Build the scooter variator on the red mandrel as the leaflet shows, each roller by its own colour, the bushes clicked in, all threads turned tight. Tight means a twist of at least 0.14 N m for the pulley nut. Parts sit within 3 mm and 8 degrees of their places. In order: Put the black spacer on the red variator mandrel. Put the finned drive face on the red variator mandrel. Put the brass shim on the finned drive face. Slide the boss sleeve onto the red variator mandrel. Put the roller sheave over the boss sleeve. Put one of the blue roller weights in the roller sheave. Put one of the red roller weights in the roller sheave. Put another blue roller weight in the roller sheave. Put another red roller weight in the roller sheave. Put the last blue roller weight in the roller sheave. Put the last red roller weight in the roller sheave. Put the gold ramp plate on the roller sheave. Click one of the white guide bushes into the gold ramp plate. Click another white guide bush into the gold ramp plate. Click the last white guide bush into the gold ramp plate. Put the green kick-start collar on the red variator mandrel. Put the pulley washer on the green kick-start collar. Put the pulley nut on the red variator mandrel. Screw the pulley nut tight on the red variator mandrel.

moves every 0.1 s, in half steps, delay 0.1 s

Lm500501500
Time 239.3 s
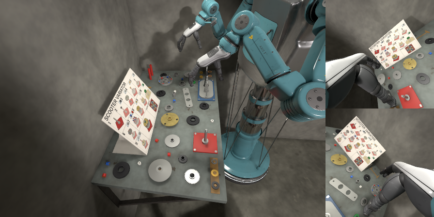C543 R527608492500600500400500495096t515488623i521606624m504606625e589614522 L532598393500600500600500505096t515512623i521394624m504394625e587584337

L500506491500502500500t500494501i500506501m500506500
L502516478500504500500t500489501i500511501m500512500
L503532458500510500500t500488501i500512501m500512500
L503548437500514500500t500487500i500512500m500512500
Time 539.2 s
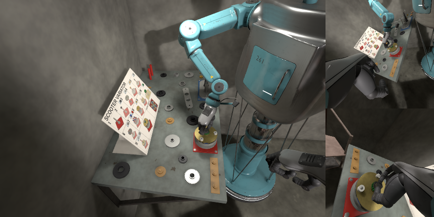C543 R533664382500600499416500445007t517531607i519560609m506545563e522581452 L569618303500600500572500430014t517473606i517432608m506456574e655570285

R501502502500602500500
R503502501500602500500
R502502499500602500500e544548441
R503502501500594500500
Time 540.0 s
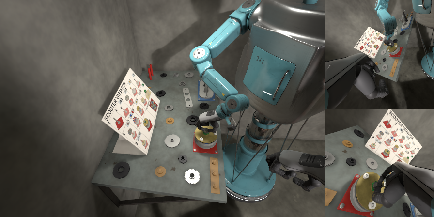C543 R534664383499600500409499541006t518531607i519560609m506545563e534599438 L569618303500600500572500430014t517473606i517432608m506456574e655570285

Rt499502498i500496498
R502500499500496500500t500501499i501498499
R500500500500492500500t500499500i501500500
R500500500499486498500t500498500i501501500
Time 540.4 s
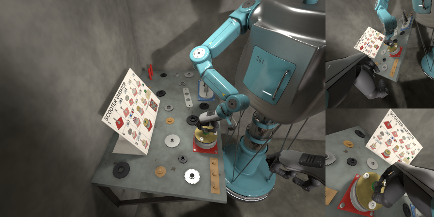C543 R534664383499600500408499539007t518531607i519561609m506545563e534599439 L569618303500600500572500430014t517473606i517432608m506456574e655570285

R500500500499480498500t500497500i500502500
R497500499500464500500t500497500i500502500
R497500499500446500500t499495500i499506499m500500502e474472527
R497500499500424500500t499498500m500499506
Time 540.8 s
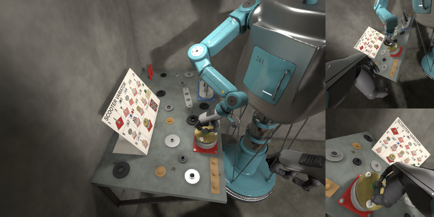C543 R533664382500600499401500514013t518527607i519565609m506545563e530595443 L569618303500600500572500430014t517473606i517432608m506456574e655570285

R497500499500406500500i499503499e461452554
R497500499500398500500m500500506
R497500499500396500500m500500506e467444562
R499500498500396500500
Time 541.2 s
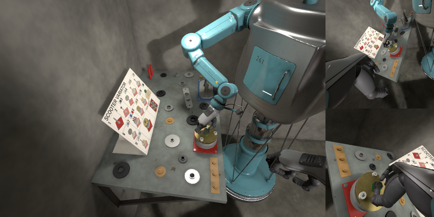C543 R533664382500600500416500446015t517526607i518568608m506544571e523585455 L569618303500600500572500430014t517473606i517432608m506456574e655570285

R499498498499396498500m500500503e479440547
R499500498499396498500
R498500496499396498500e492424493
R500500496499398498500
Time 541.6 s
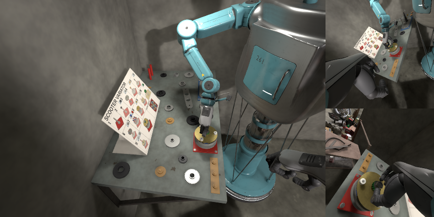C543 R534664382500600500477500403015t517526607i518568608m506544574e520572460 L569618303500600500572500430014t517473606i517432608m506456574e655570285

R499498494499402498500
R497496495499424498500
R498496496500448500500e517474450
R502498499500460500500
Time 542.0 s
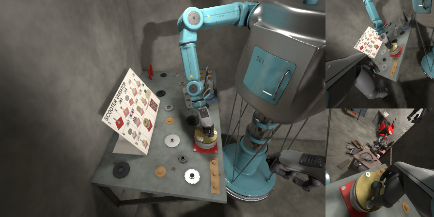C543 R533664381500600500532500405015t517526607i518568608m506544574e523559446 L569618303500600500572500430014t517473606i517432608m506456574e655570285

R501500502502462499500e503508489
R500500500500462500500
R503500496500446500500e502526487
R504500495499420498500e505548484
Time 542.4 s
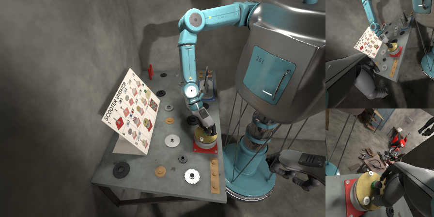C543 R534664381500600500561500421015t517526607i518568608m506544574e524562444 L569618303500600500572500430014t517473606i517432608m506456574e655570285

R504500498500402500500e510566477
R503500501501398502500e517580468
R502502504503424501500
R498502505502464499500
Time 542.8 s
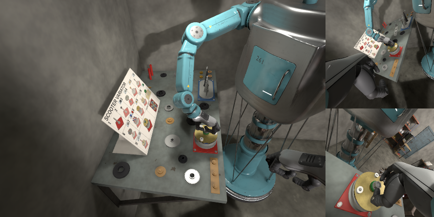C543 R534664381500600500597500474015t517526607i518568608m506544574e527576438 L569618303500600500572500430014t517473606i517432608m506456574e655570285

R501500502500490500500
R501500502
Rt500501500
R500500500500506500500t500505500i500495500e496504509
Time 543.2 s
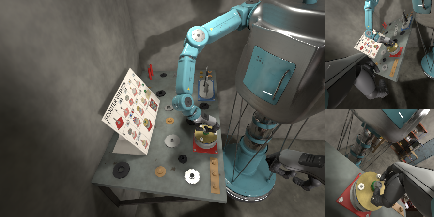C543 R534664381500600500598500479015t517526607i518568608m506544574e527576437 L569618303500600500572500430014t517473606i517432608m506456574e655570285

R500500500500514500500e491504518
R500500500500520500500i500495500
R500500500500524500500t500498499i500495500e488504529
R500500500500538500500i501495500e482508543
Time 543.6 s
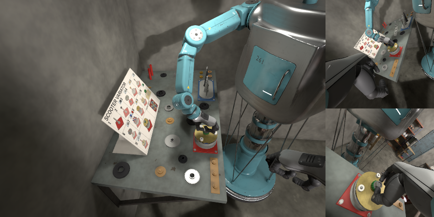C543 R534664381500600500594500466009t517529607i518562608m506544574e525577442 L569618303500600500572500430014t517473606i517432608m506456574e655570285

R500502500500554500500i501495500e479510563
R496500502500572500500i500499500e478502575
R494500501500586500500t501510497i501491495m500500499
R496500500500594500500t502520491i503483488m500500497
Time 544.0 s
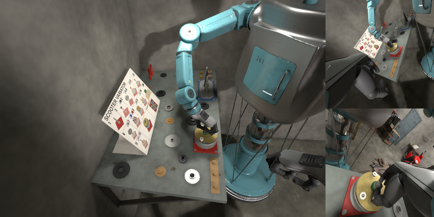C543 R534664381500600501567501426009t517528606i518560608m506544574e521576455 L569617303500600500572500430014t517473606i517432608m506456574e655570285

R499500498500596500500t503525487i505477483
R500500500497578499500m500500497
R503498501497550499500t501525486i505476482m500500497
R503498501500530500500m500500497e510472472
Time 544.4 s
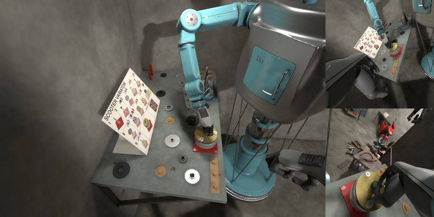C543 R533664381501600499518499402006t519530607i518560609m506544570e522560449 L569618303500600500572500430014t517473606i517432608m506456574e655570285

R502500499502524499500i505475481m500500497
R502500499503524501500
R502502499503522501500t501524484m500500497e503496492
R502502499500522500500
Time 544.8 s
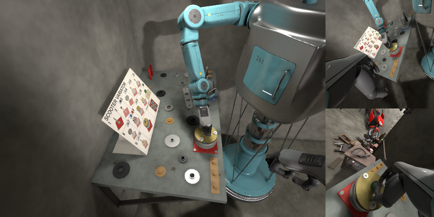C543 R533664382500600500501500400006t519531607i518560609m506544567e523558447 L569618303500600500572500430014t517473606i517432608m506456574e655570285

R502502499500522500500m500500497
R502502499502534499500
R501502497502560499500e499516498
R501502497500584500500m500501499e490548519
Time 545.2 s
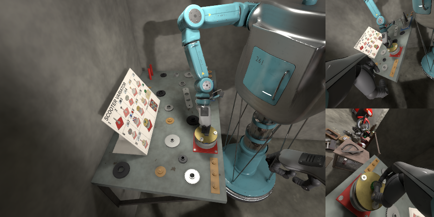C543 R533664382501600499473499404006t519531607i518560609m506544564e523559447 L569617303500600500572500430014t517473606i517432608m506456574e655570285

R504502498500594500500e490588528
R504502498502596499500e498614526
R503502496502596499500e511630517
R504502498501598497500e525616491
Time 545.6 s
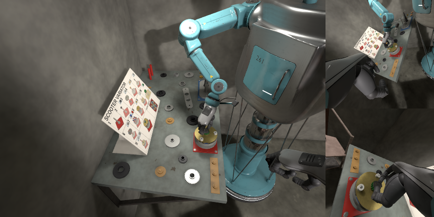C543 R533664383499600499418499443006t519531607i518560610m506545563e522580453 L569618303500600500572500430014t517473606i517432608m506456574e655570285

R504502498501598497500
R503502496502588499500
R503502496502568499500
R503502496499552498500
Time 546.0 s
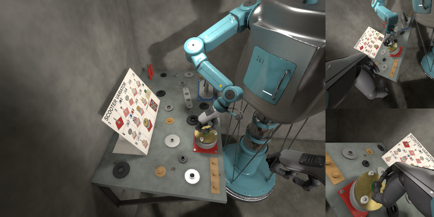C543 R533664383499600500400499502006t519531607i518560610m506545563e529594445 L569618303500600500572500430014t517473606i517432608m506456574e655570285

R503502496499544498500e519516472
R503502496499542498500
R501502497501544497500
R501502497501536497500
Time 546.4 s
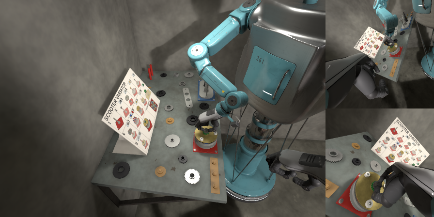C543 R534664383499600499406499533006t519531607i518560610m506545563e533597440 L569618303500600500572500430014t517473606i517432608m506456574e655570285

R501502497500520500500
hold
hold
R500502496501496497500t500521486i505477483
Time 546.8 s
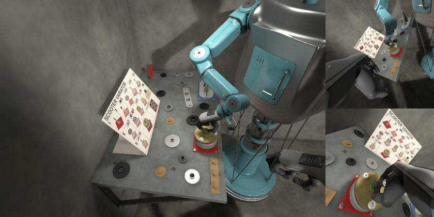C543 R534664383498600500409499541006t519531607i518560610m506545563e534599438 L569618303500600500572500430014t517473606i517432608m506456574e655570285

R500502496501492497500t500509495i502489494
R498502496499486498500t500499500i501500500
R499502498499478498500i500501500
R498502496499462498500t500498500i500502500
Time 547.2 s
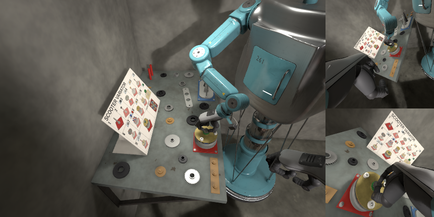C543 R534664383499600500406499533007t519530608i519561610m506545563e533598440 L569618303500600500572500430014t517473606i517432608m506456574e655570285

R499502498499444498500t500497500i500502500e474472527
R497502499500420500500t499495500i499505500m500500501
R497502499500402500500t498493500i498508498m500499505e459450555
R499500498500394500500t498497499i498505498m500500506
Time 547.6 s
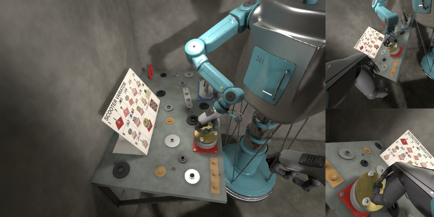C543 R533664382499600499402499479015t519525607i518566609m506544565e526590448 L569618303500600500572500430014t517473606i517432608m506456574e655570285

R499500498502392499500t499501499i500502499m500500506e466444565
R499500498501392497500m500500506
R498500496499392498500i500499500m500499505e480438544
R500500496499390498500
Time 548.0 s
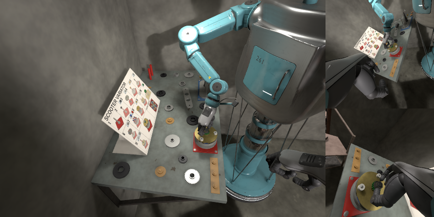C543 R533664382500600500445500416015t518526607i517568608m506544573e520578460 L569618303500600500572500430014t517473606i517432608m506456574e655570285

R500498496499390498500e495412478
R500498496499392498500
R500498496499400498500
R498496496500436500500
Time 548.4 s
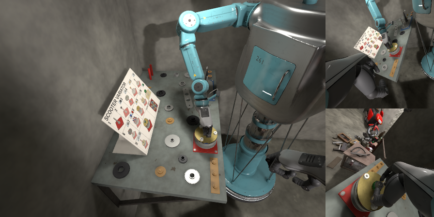C543 R534664381500600500520500402014t518526607i517568608m506543574e522561450 L569618303500600500572500430014t517473606i517432608m506456574e655570285

R497498499500476500500
hold
hold
R502500499500508500500t500502500i501497500
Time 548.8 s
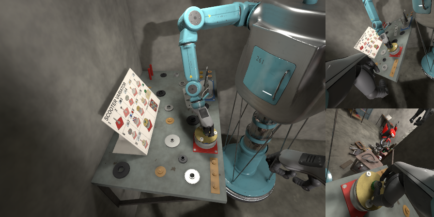C543 R533664382500600500530500405014t518526607i517568608m506543574e523559446 L569618303500600500572500430014t517473606i517432608m506456574e655570285

R502500499500516500500t500504500i501495500
R500500500500522500500i501495500
R498498501500524500500t500503500i500495500
R500500500500524500500t499498500i500495500
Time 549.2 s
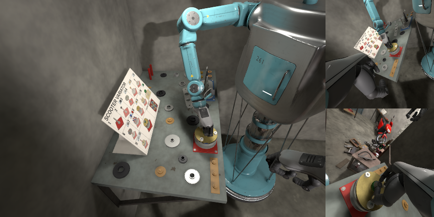C543 R533664382500600500517500401009t518529607i518563608m506543574e522561451 L569618303500600500572500430014t517473606i517432608m506456574e655570285

R500500500500524500500t500497500i501495500
R500500500500526500500t501503498i501496498
R500500500500528500500t502515494i503488492m500500498
R499500503500538500500t503523488i504481486m500500497
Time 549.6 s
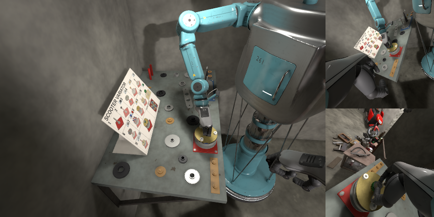C543 R533664381500600500497500400007t518529606i519560608m506543573e520567456 L569618303500600500572500430014t517473606i517432608m506456574e655570285

R501500502500548500500t503524486i504478483m500500497
R501500502500552500500t503526485i504476482m500500497
R500500500499554498500m500500497
R500500500500554500500m500500497e506542503
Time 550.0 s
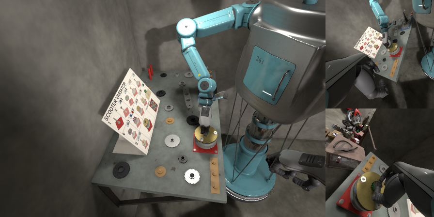C543 R533664382501600500462500407006t518531607i518560609m506544569e520577463 L569618303500600500572500430014t517473606i517432608m506456574e655570285

R500500500500552500500i506475481m500500497
R500500500500540500500
R500502500500528500500m500500497
R500500500500500500500
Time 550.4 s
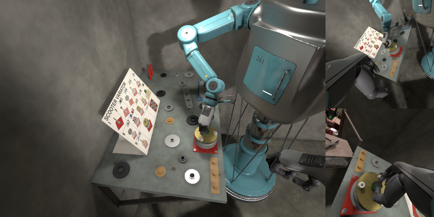C543 R533664382501600500437500422006t516531607i518561609m506544566e521583462 L569618303500600500572500430014t517473606i517432608m506456574e655570285

hold
Rm500501498
hold
hold
R500500500500504500500
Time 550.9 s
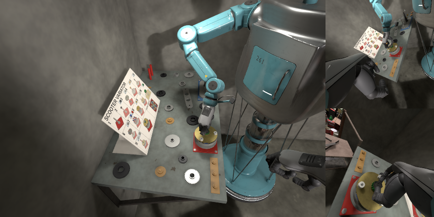C543 R533664382501600499441500419006t517531607i518561609m506545563e521583462 L569618303500600500572500430014t517473606i517432608m506456574e655570285

R500502500500514500500
R498502501503524501500
R498502501503530501500
R498504501503530501500e506514481
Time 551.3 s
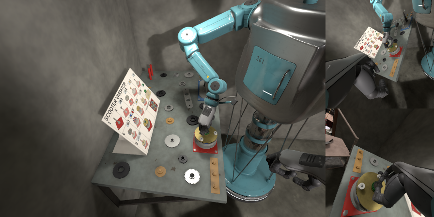C543 R533664382500600500431500428006t516531607i518561609m506545563e522585461 L569618303500600500572500430014t517473606i517432608m506456574e655570285

R496504502500522500500
R496504502
hold
hold
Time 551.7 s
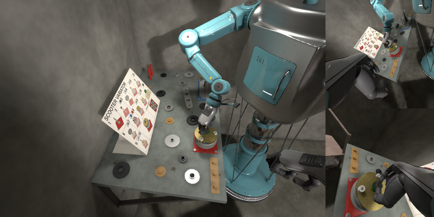C543 R533664382500600499425500434007t515531607i518561610m506545563e522586459 L569618303500600500572500430014t517473606i517432608m506456574e655570285

R500500500500500500500
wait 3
R498502501t504516491i503483489
R496504502t501503499i501497499
R496504502503504501500t500499500i500501500
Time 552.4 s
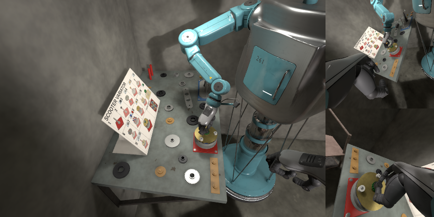C543 R533664382500600499425500433007t515531608i519561610m506545563e522586460 L569618303500600500572500430014t517473606i517432608m506456574e655570285

Rt499498500i499502500
Rt499497500i499503500
Ri499503500
Rt500493500i499510499m500499503
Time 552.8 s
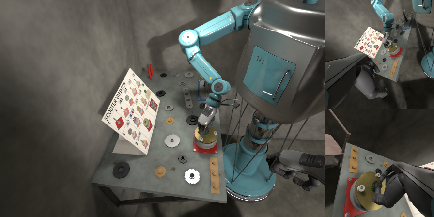C543 R533664382500600500424500435010t514528608i518563609m506545563e522587459 L569618303500600500572500430014t517473606i517432608m506456574e655570285

Rt501494499i499508499m500500506
Rt502498499i499504499m500500506
Rm500500506
Rm500500505
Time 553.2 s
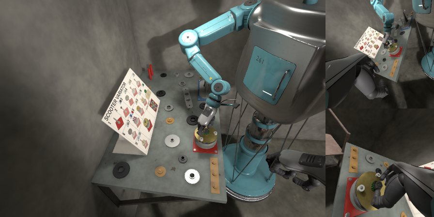C543 R533664382500600500424500435019t516523607i517571608m506544569e522587459 L569618303500600500572500430014t517473606i517432608m506456574e655570285

Rt501501500m500500504
hold
R500498500
hold
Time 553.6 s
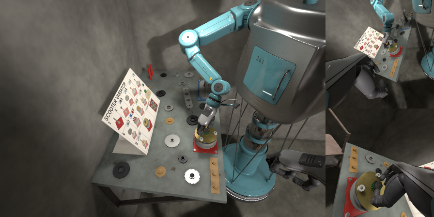C543 R533664382500600500424500435017t517524607i517570608m506544574e522587459 L569618303500600500572500430014t517473606i517432608m506456574e655570285

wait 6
R501498502
R501496502
R500484500
R500470500
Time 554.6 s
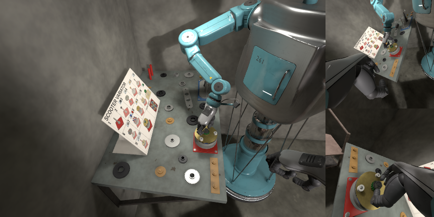C543 R533663383500600500424500435017t517524607i517570608m506544574e522586459 L569618303500600500572500430014t517473606i517432608m506456574e655570285

R506448499
R512430496e490456498
R523418497e493450490
R531414495e495450487
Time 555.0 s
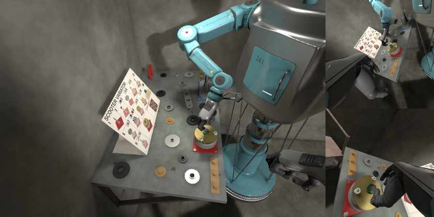C543 R535651382500600500424500435017t517525607i517570608m506544574e520578459 L569618303500600500572500430014t517473606i517432608m506456574e655570285

R536420495e498454483
R531430495e500460482
R522448495e499470489
R514464497
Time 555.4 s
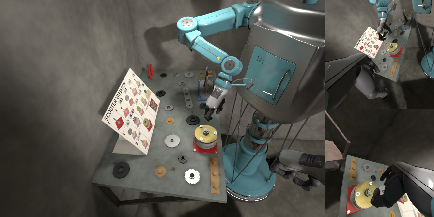C543 R541635381500600500424500435017t517525607i517570608m506544574e520569456 L569618303500600500572500430014t517473606i517432608m506456574e655570285

R508482498
hold
R500500500
hold
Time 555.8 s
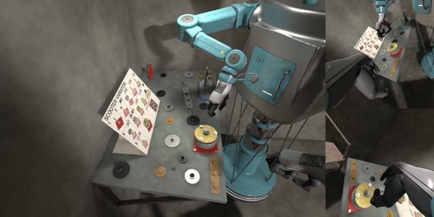C543 R543632381500600500424500435017t517525607i517570608m506544574e520568456 L569618303500600500572500430014t517473606i517432608m506456574e655570285

hold
hold
hold
hold
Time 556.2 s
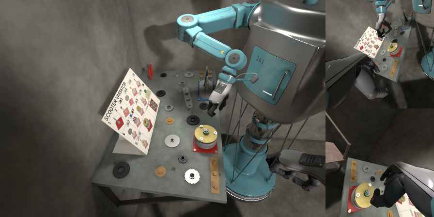C543 R543632381500600500424500435017t517525607i517570608m506544574e520568456 L569618303500600500572500430014t517473606i517432608m506456574e655570285

hold
hold
hold
hold
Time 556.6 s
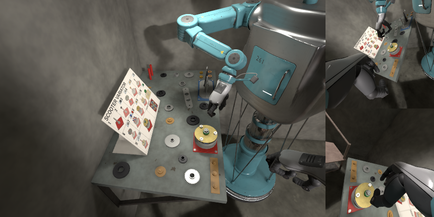C543 R543632381500600500424500435017t517525607i517570608m506544574e520568456 L569618303500600500572500430014t517473606i517432608m506456574e655570285

done
